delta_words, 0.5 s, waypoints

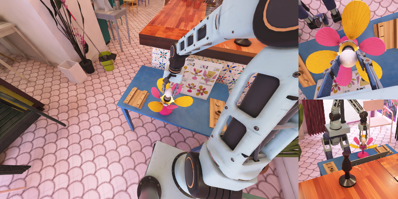R 129 511 408, 0 100 0, -93 0 37, 54. Base. Camera 731, 0 83 56, 100 0 0

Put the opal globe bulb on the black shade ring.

R right 1 up 1 cw 54 close 7 B500500500
